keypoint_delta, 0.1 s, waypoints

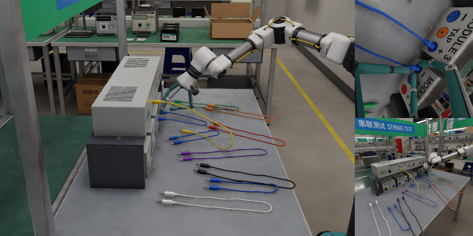R -58 640 1549, -59 81 1, -81 -59 1, 25, tips 0 -16 168, 18 9 199, -18 9 199. Base. Camera 1460, 0 40 92, 100 0 0

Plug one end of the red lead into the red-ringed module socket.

R535451499504503499496498500t500500500i500500500m500500499 B500500500
